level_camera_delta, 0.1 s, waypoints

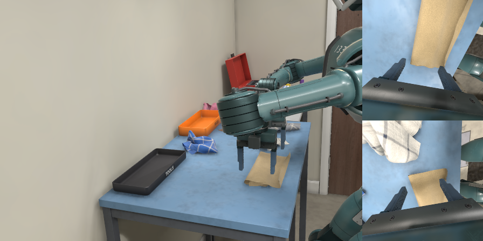R 282 448 1167, 1 100 -1, 92 -1 -39, 84. L 199 447 978, -1 100 0, 92 1 -40, 84. Base. Camera 499, -2 28 96, 100 7 0

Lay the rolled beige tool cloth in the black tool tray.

R500521496500500500500 L500520499 B500500500
